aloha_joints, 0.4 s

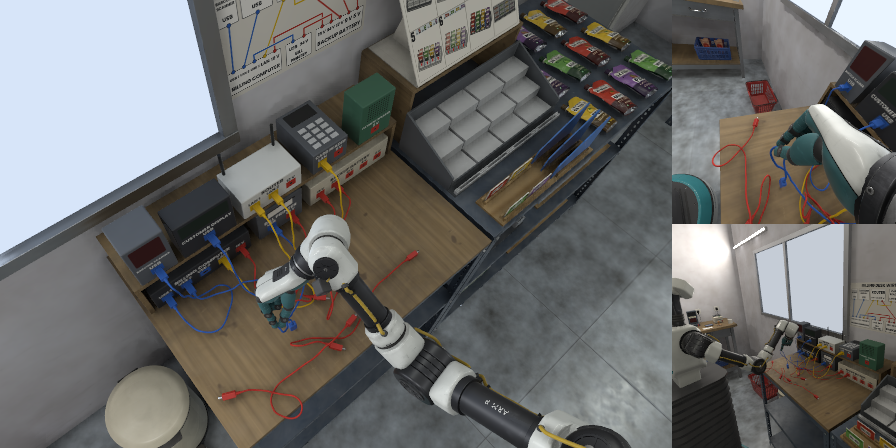R joints 50 8 85 49 -108 -9, 579 -148 999, -26 32 -91, 78 62 0, 0, tips 15 39 126, 17 53 126, 6 45 63, -10 43 56, -22 42 50. Torso joints 332. Base. Camera 327 85 1967, 26 -44 -86, -82 -57 5
[0.868, 0.145, 1.488, 0.861, -1.879, -0.158, 0.00, 0.015, 0.039, 0.126, 0.017, 0.053, 0.126, 0.006, 0.045, 0.063, -0.010, 0.043, 0.056, -0.022, 0.042, 0.050, 0.332, 0.000, 0.000, 0.000]

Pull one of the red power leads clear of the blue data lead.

[0.883, 0.138, 1.438, 0.878, -1.876, -0.195, 0.00, 0.018, 0.064, 0.116, 0.021, 0.029, 0.116, 0.006, 0.045, 0.063, -0.011, 0.043, 0.056, -0.021, 0.042, 0.050, 0.332, 0.000, 0.000, 0.000]
